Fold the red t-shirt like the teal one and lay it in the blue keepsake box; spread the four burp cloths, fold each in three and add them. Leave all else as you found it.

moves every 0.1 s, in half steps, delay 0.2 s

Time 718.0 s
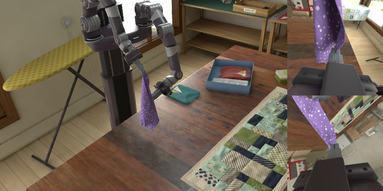C534 R483699592549568445587463531002e435596646 L489749599429541443441510580002e517664659

R497500503504504498500 L510488508500482476500
R495500504504504498500 L510490508500484476500
R495500504505504498500 L510490508498484477500
R496498502505506498500 L510488508498482477500
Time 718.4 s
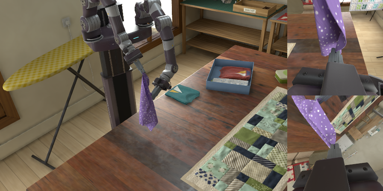C534 R483699592547570446588461526002e435596646 L491747601446552434434523572002e514651660

R496500502504506498500 L511488510498482477500
R495500504504504498500 L511488510501482478500
R495500504505504498500 L511488510501482478500
R497500503505506498500 L511486510498482477500
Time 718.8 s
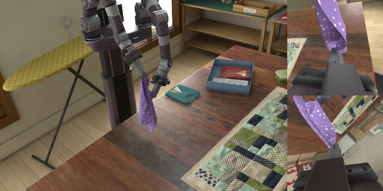C534 R482699592546571447589459521002e435595646 L494745603464559428431534563002e508643661

R497500503505506498500 L511488510498482477500
R497500503504504498500 L514488511500482476500
R495498502504504498500 L514486511500482476500
R495500504505506498500 L512486512500482476500
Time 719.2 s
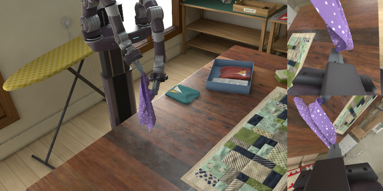C534 R482700592545573448589456516002e434595646 L496743605483564425430546554002e501638663

R497500503505506498500 L511484510498482477500
R497500503505506498500 L514484511500484476500
R494502507513510499500 L516480517509492481500
R490504511520516500500 L520472520518500487500
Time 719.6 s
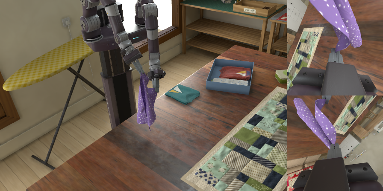C534 R481700593544574449588455511002e434595646 L499740607503565424432557546002e494635664

R488504512524520500500 L520468520525504491500
R490504511524520500500 L521468521525506493500
R490506513522520501500 L519470522525506493500
R488508512522522501500 L518472520524506494500
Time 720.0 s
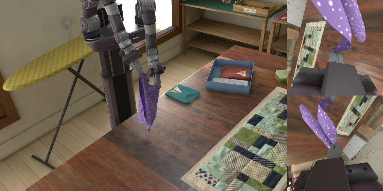C534 R479701594539581455589454494002e434594646 L503735611510574433438557554002e495624666

R486508513522522501500 L517472519524506496500
R488506512521522502500 L517472519524508496500
R489506514521522502500 L517470519523508496500
R489506514521524504500 L515472519523508498500
